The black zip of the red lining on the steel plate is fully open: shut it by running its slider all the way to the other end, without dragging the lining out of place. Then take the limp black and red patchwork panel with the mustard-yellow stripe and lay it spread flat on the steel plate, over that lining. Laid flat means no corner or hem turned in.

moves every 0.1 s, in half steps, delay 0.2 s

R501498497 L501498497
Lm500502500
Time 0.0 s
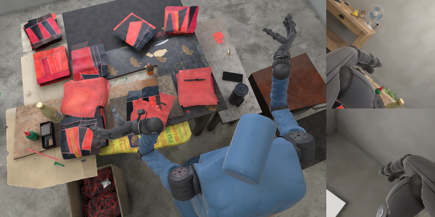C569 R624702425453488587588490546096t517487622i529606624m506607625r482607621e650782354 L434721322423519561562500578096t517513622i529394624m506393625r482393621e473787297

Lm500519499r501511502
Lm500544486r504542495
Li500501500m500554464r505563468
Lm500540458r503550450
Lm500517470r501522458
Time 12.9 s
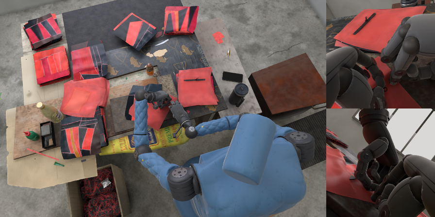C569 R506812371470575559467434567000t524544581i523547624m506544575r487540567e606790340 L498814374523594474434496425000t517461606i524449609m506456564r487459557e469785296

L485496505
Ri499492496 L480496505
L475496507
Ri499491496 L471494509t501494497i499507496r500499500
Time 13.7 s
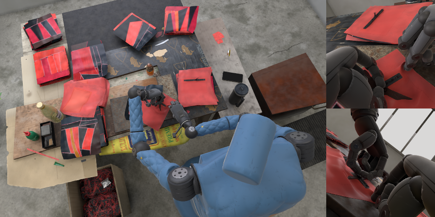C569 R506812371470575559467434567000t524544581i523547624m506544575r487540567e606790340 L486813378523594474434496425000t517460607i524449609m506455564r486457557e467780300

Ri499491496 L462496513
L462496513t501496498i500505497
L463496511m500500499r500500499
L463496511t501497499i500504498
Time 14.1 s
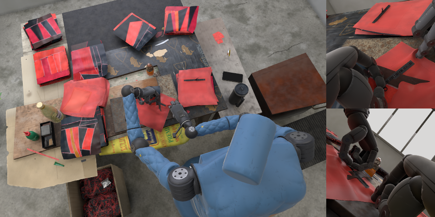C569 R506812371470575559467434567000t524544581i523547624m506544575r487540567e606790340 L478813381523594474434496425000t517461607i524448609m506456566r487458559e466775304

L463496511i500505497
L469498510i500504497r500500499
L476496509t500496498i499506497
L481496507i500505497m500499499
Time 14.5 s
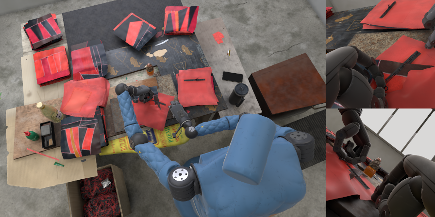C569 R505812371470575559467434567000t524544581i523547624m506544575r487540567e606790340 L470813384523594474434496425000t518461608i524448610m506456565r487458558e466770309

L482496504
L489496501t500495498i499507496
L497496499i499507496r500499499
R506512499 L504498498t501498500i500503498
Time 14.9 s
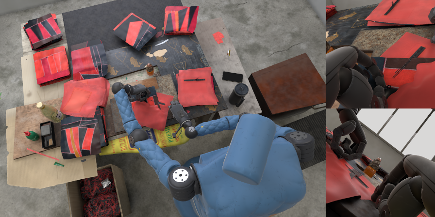C569 R505812371470575559467434567000t524544581i523547624m506544575r487540567e606790340 L466813385523594474434496425000t517459606i524449609m506455564r487458558e466766312

Li500503498r500500501
Lm500501501
hold
R505510502 L504498498t500498499
hold
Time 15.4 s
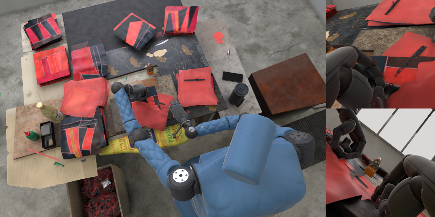C569 R505812370470575559467434567000t524544581i523547624m506544575r487540567e606790340 L466813385523594474434496425000t518460607i524449609m506456565r487458558e466766312

R505512502
L504498498
R506514499
Lm500500501
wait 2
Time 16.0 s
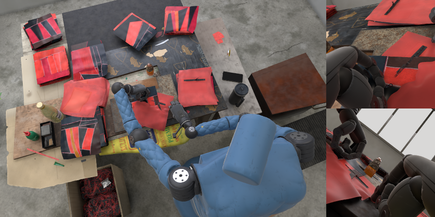C569 R506812370470575559467434567000t524544581i523547624m506544575r487540567e606790340 L466813385523594474434496425000t517460607i524449609m506456565r487458558e466766312

hold
R505512502
hold
hold
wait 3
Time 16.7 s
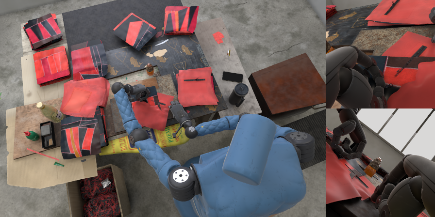C569 R506812370470575559467434568000t524544581i523547624m506544575r487540567e606790340 L466813385523594474434496425000t517460606i524449609m506456566r487458558e466766312

hold
R504510500
hold
hold
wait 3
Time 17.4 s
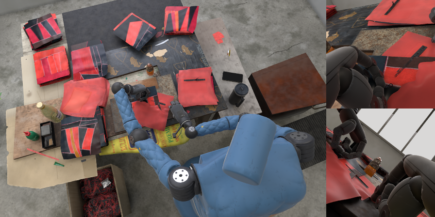C569 R506812370470575559467434568000t524544581i523547624m506544575r487540567e606790340 L466813385523594474434496425000t517460606i524449609m506456566r487458558e466766312

R504508503
hold
hold
R504508500
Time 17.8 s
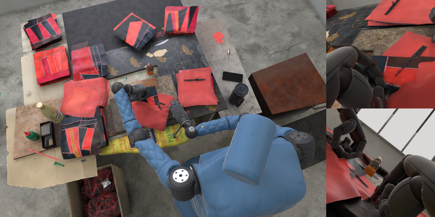C569 R506812371471575559467434568000t524544581i523547624m506544575r487540567e606790340 L466813385523594474434496425000t517460606i524449609m506456566r487458558e466766312

hold
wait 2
Ri499491495
hold
hold
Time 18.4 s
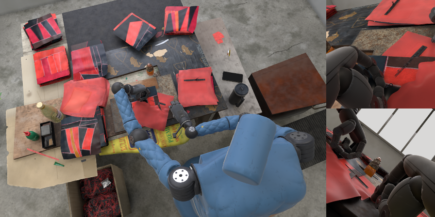C569 R506812371471575559467434568000t524544581i523547624m506544575r487540567e606790340 L466813385523594474434496425000t517460606i524449609m506456566r487458558e466766312

R504506500i499494497
R504504500i499488495
Ri499492497 L501480497
R503502501i499486493 L501458497
R502490499 L498444492503498501500i500504497
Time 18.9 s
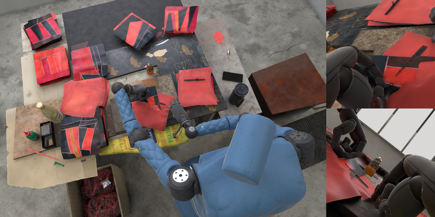C569 R506812371471576559467434568000t524544581i523547624m506544575r487540567e606790340 L466812385523594474434496425000t517460606i524449609m506456566r487458558e466766312

R502472499i499488494 L491442482504496500500t501497499i500505497m500500499
R504454500i499491495e500486518 L472450460509490500500t501496499m500499498r500500499
R507440501503498501500i500500501e500476529 L458456438513484500500t501495498i499506496
R519444502i501507504e513478532 L446460424516480501500t501494498r500500499
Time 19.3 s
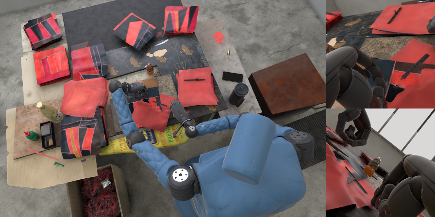C569 R506808371472576558466435568000t524544581i523537619m506544575r487540567e606789341 L463801381523595479437498423000t517460606i524450609m506456565r487458558e460768304

R537450504500498500500i501508504e532486529 L443462421517480503500t501494497i499507495m500500499
R560458509498496501500e554492530 L442464419517480503500t501497499i500504497m500500497r500499498
R576464515498496501500e573494532 L442464419519480502500t501500500i500501499m500500499r500500499
R585468515499496498500e579492531 L442464419519478502500m500501503r500501502
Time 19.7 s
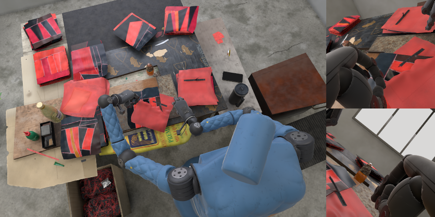C569 R514798372470576558465435567000t524544581i523547624m506544575r487540567e614786348 L450793365523597495449508414000t517459606i524450609m506455563r486457557e450774282

R586468515499496498500e582490528 L442466419518478500500m500501505r500501503
R585468515497496499500e584486523 L440470420519480502500r500501503
R585470515497496499500e584482518 L440476420517480503500m500500502r500500502
R581470513499496498500e582478514 L439480418517478503500m500500502r500500502
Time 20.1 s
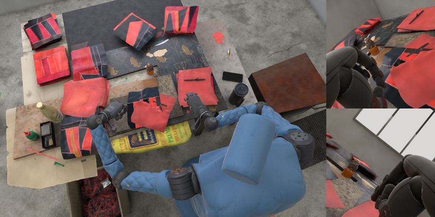C569 R532791375469577555462436567000t524544581i524548624m506544575r487540567e632784354 L437786348521597513464520409000t517460607i524449609m506456567r487458559e447775259

R574472512499496498500e576476511 L442486419519478502500
R558478510e561480507 L444494423519480502500t500500499
R541486507499498498500 L448500427516482501500
R521492503 L450504431514482502500
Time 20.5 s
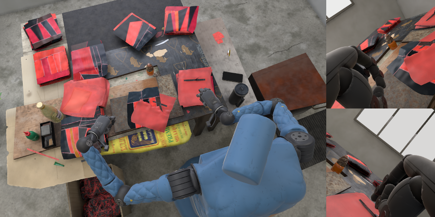C569 R548786378468578554459437566000t524544581i524548624m506544575r487540567e648779356 L423783332515594530478533408000t517460607i524449609m506456569r487458561e451779244

L450508431514480502500t500499500
L450512431514480502500
R502498499 L451516433514482502500
L452518432515482504500t501499500
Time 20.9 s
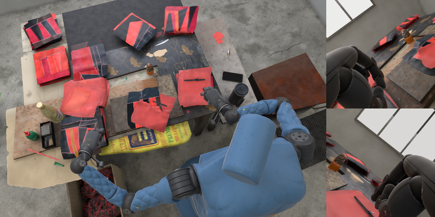C569 R550785379468578554458438566000t524544581i524548624m506544575r487540567e651778357 L411785317508590543491544410000t516461606i524449609m506456569r487458561e458785237

L453520434515482504500
L453522434514482502500
L451522434514482502500
L451520434515482504500
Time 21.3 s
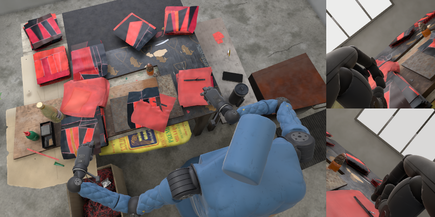C569 R550785379468578554458438566000t524544581i524548624m506544575r487540567e651778357 L400789303500584554502554416000t517461606i524449609m506456569r487458561e464789233

L453520434515482504500
L454520435514482502500
L457518441514484502500
L467512454510488502500
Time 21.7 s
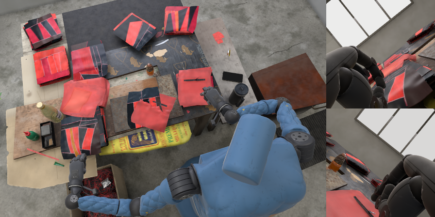C569 R550785379468578554458438566000t524544581i524548624m506544575r487540567e651778357 L389794289491577563512564424000t517461606i524449609m506456569r487458561e465790233

L479508470507492501500
L491502485503494501500
hold
hold
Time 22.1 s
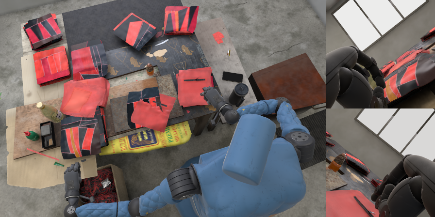C569 R550785379468578554458438566000t524544581i524548624m506544575r487540567e651778357 L383797282486573567516568429000t517461606i524449609m506456569r487458561e465789233

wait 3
L502496499
Li500502499
hold
hold
Lt500499500i500501500
Lt500505507i501492509m500501508r500502503
Lt498521516i502472517m500497528r501504520
Lt500541516i504457514m500465551r500485548
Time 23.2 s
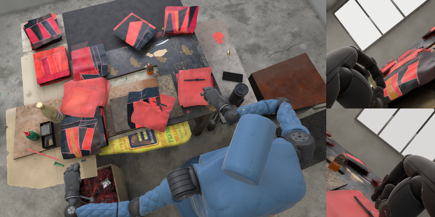C569 R550785379468578554458438566000t524544581i524548624m506544575r487540567e651778357 L383797282485573566516568428000t517461607i524449610m506456569r487458561e465790232

Lt501543507i504456503m500442544r496444555
Lt502528500m500450523r495432535
Lt501513498r496458511
Lt500506498m500487499r499485499
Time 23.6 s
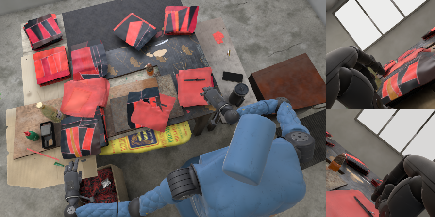C569 R550785379468578554458438566000t524544581i524548624m506544575r487540567e651778357 L383797282485573566516568428079t517503624i528400625m506414624r485427620e465790232

Lt500503499m500491499r499493498
hold
hold
hold
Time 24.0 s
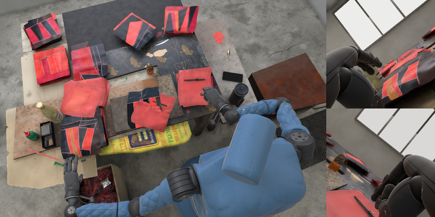C569 R550785379468578554458438566000t524544581i524548624m506544575r487540567e651778357 L383796282485573566516568428096t517512622i529394623m506394624r482396622e465790232

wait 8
L501502506t500491502i499506502m500503501r500503500
L501508515t500489502i499509502m500506501r500505500
L500510520501500502500t500490501i499508501m500505500r500505500
L500510520t500494500m500504500r500505500
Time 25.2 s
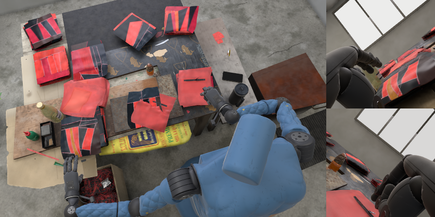C569 R550785379468578554458438566000t524544581i524548624m506544575r487540567e651778357 L383797283485573566516568428095t517508623i529398624m506395625r482395621e465790233

L500510518t500495500i500503500m500504500r500505500
L500510518t500494500i500504500m500505500r500505500
L500510520t500493500m500504500r500505500
L500510520t500494500i500503500m500505500r501506500
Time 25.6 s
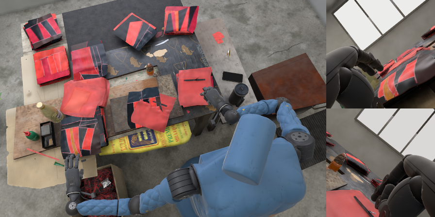C569 R550785379468578554458438566000t524544581i524548624m506544575r487540567e651778357 L382800287485573567516568429079t517499624i528405625m506401625r483402621e465791236

L500508518t500494500i500504500m500505500r501505500
L500508518t500495500m500505500r500505500
L501508515t500496500i500503500m500505500r500505500
L501506515t500496500i500503500m500505500r500505500
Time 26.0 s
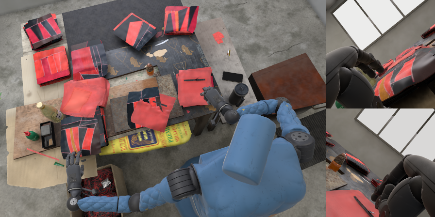C569 R550785379468578554458438566000t524544581i524548624m506544575r487540567e651778357 L382803292485573567516568429066t517491624i527410625m506407625r483409621e464791239

L500504513i500504500m500505500r500505500
L501502511t499497500m500505500r500505500
L501500511t499497500i500504500m500505500r500505500
L501500511t500497500i500504500m500505500r500505500
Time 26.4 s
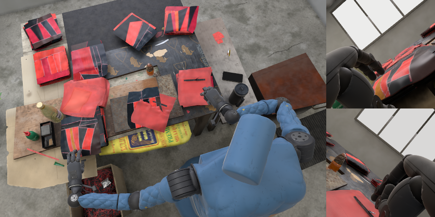C569 R550785379468578554458438566000t524544581i524548624m506544575r487540567e651778357 L381805295485573566516568429056t517487624i527414625m506414625r484415621e464792240

L499500512t500497500i500504500m500505500r500505500
L499500512t500497500i500504500m500505500r500505500
L499500512t500497500i500505500m500505500r500505500
L501500511t500497500i500505500m500505500r500505500
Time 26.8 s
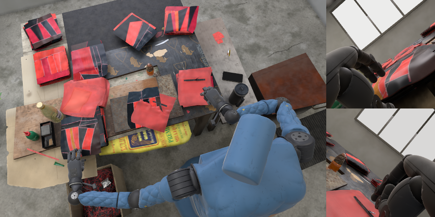C569 R550785379468578554458438566000t524544581i524548624m506544575r487540567e651778357 L381806298485573567516568429047t517483624i527419625m506420625r485422621e463792242

L501500511t500497500i499506500m500505500r500505500
L499502512t500497500i499506500m500505500r500505500
L499502512t500496500i499506500m500505500r500505500
L500500509t500496500i499506500m500506500r500505500
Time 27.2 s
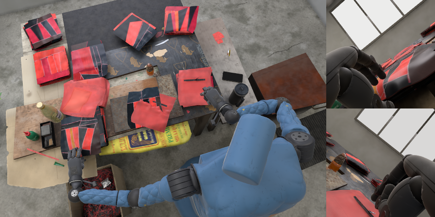C569 R550785379468578554458438566000t524544581i524548624m506544575r487540567e651778357 L380807301485573567516568429037t517480624i526426625m506426625r485428621e463792244

Lt500496500i499506500m500506500r500505500
Lt500496500i499507500m500506500r500505500
L502496499t500496500i499507500m500506500r500505500
Lt500496500i499507499m500506499r500505500
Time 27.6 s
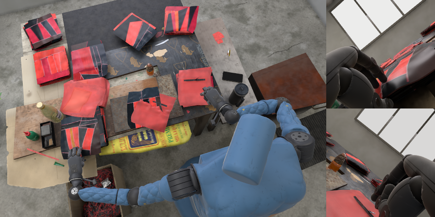C569 R550785379468578554458438566000t524544581i524548624m506544575r487540567e651778357 L380808302485573567516568429026t517476624i525433625m506433625r486434621e462791245

Lt500495500i499508499m500507499r500505500
Lt500495500i499507499m500507499r500505500
Lt500495500i499507500r500505500
L504500498500500500500t500495500i499507499m500502499r500505500
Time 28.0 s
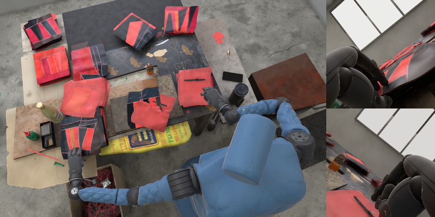C569 R550785379468578554458438566000t524544581i524548624m506544575r487540567e651778357 L380807302485573567516568429015t517471624i525440625m506438625r486440621e462791245

Lt500495500i499508499r500505500
Lt500494500i500504499r500505500
Lt500494500r500505500
L502502499t500494500r501506500
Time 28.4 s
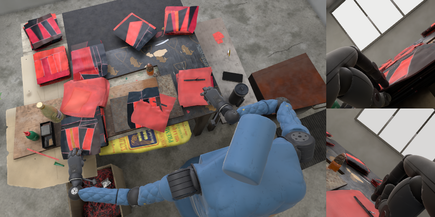C569 R550785379468578554458438566000t524544581i524548624m506544575r487540567e651778357 L380807302484573567516569429007t517465624i524443626m506440625r487446621e462791245

Lt500493500
Lt500492499
Lt501489497i499509497m500502499r500501498
Lt503477491i499518494m500507498
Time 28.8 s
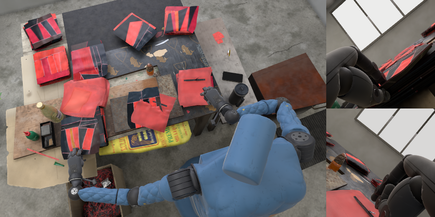C569 R550785379468578554458438566000t524544581i524548624m506544575r487540567e651778357 L380807302484573567516569429003t516461625i524442626m506440625r487449623e462791245

Lt505466482i498525490m500511496r500503498
Lt506462478i498527487m500511495r501507497
Li498527487m500510495r500506497
L503500496t506463479
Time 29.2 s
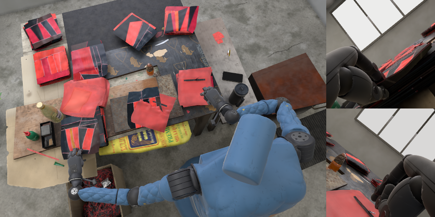C569 R550785379468578554458438566000t524544581i524548624m506544575r487540567e651778357 L380807302484572567516569429000t516458624i524443626m506443624r487449621e462791245

L505482491r500504498
L506462484r500503499
L507450481
L507442481499500498500m500509496
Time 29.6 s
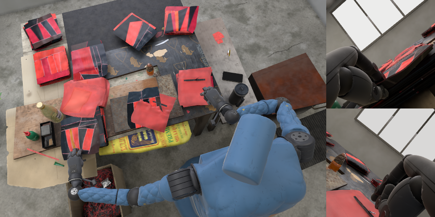C569 R550785379468578554458438566000t524544581i524548624m506544575r487540567e651778357 L380804301485573567516569429000t514456623i524444626m506444623r487454619e463791243

L507440488
L510438498
L512434512
L512428525
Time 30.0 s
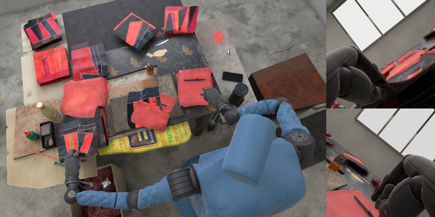C569 R550785379468578554458438566000t524544581i524548624m506544575r487540567e651778357 L381793298485573566517568429000t514456623i524446625m506444623r488455619e462790240

L513428536r500501500
L515430542
L516430543
L514428544
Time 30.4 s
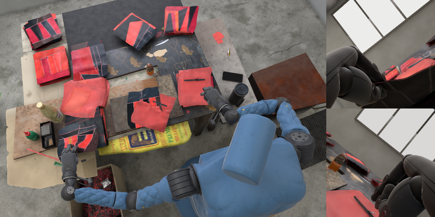C569 R550785379468578554458438566000t524544581i524548624m506544575r487540567e651778357 L384779305485574566517568428000t513455623i524447625m506444623r488455619e459788240

L514428544
L513430542
L514434540
L513440538
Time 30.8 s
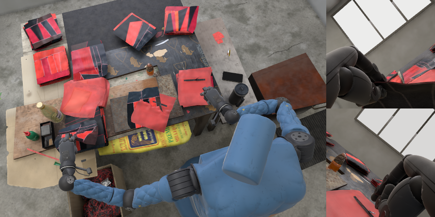C569 R550785379468578554458438566000t524544581i524548624m506544575r487540567e651778357 L386764315486574566517568428000t513455623i524447625m506444623r488456619e454783243

L511452528
L509466518
L505482506
hold
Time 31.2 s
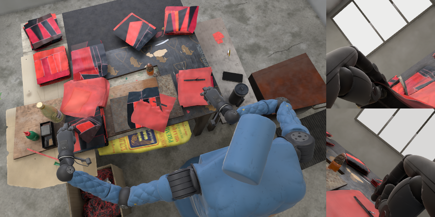C569 R550785379468578554458438566000t524544581i524548624m506544575r487540567e651778357 L388753322486574566517568428000t513455623i524447625m506443623r488456619e450779245

hold
hold
hold
hold
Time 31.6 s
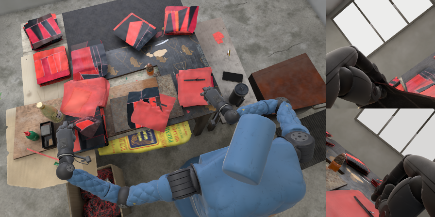C569 R550785379468578554458438566000t524544581i524548624m506544575r487540567e651778357 L389752323485573566516568429000t513455623i524447625m506443623r488456619e450778245

L502496499
hold
hold
hold
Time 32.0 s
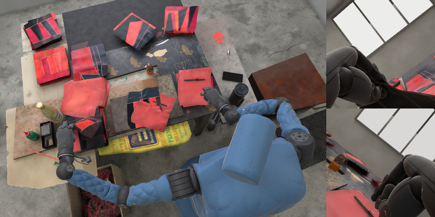C569 R550785379468578554458438566000t524544581i524548624m506544575r487540567e651778357 L388752323486573566517568429000t513455623i524447625m506443623r488456619e450778245

hold
hold
hold
hold
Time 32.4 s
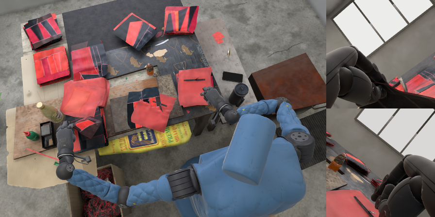C569 R550785379468578554458438566000t524544581i524548624m506544575r487540567e651778357 L388752323486573566517568429000t513455623i524447625m506443623r488456619e450778245

L504496498
hold
hold
hold
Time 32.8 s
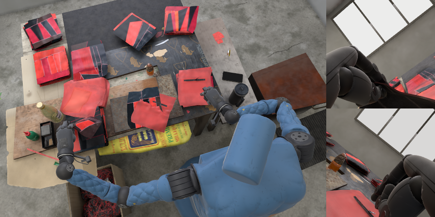C569 R550785379468578554458438566000t524544581i524548624m506544575r487540567e651778357 L388752323485573566516568429000t513455623i524447625m506443623r488456619e450778245

hold
hold
hold
hold
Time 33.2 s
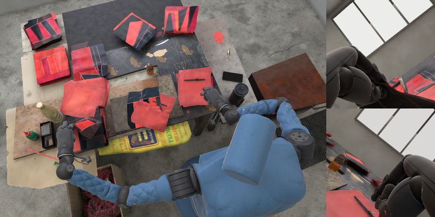C569 R550785379468578554458438566000t524544581i524548624m506544575r487540567e651778357 L388752323485573566516568429000t513455623i524447625m506443623r488456619e450778245

hold
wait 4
L521496517
L539496537
L557496551501498502500
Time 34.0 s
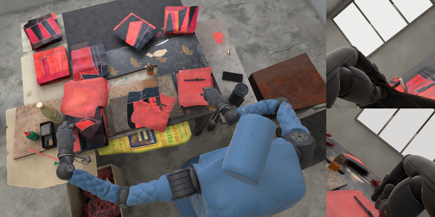C569 R550785379468578554458438566000t524544581i524548624m506544575r487540567e651778357 L390752324486573566517568429000t513455623i524447625m506443623r488456619e451779245

L566494560503496501500
L571494566
L572494568503498501500
L572496568503498501500
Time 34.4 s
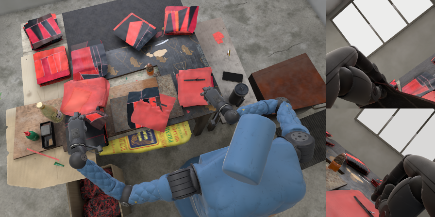C569 R550785379468578554458438566000t524544581i524548624m506544575r487540567e651778357 L403752337484573566518568429000t513455623i524447625m506443623r488456619e454783247

L574496567503498501500
L574494567503498501500
L572494568503498501500
L571496566503498501500
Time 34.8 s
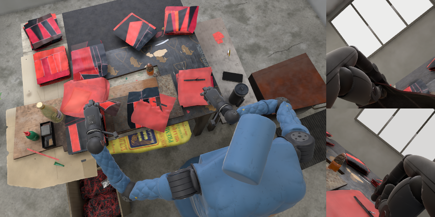C569 R550785379468578554458438566000t524544581i524548624m506544575r487540567e651778357 L418752353482572567519569430000t513455623i524447625m506443623r488456619e455786253

L573496565503496501500e518516562
L575496564e526518570
L575498562
L575500551501498502500
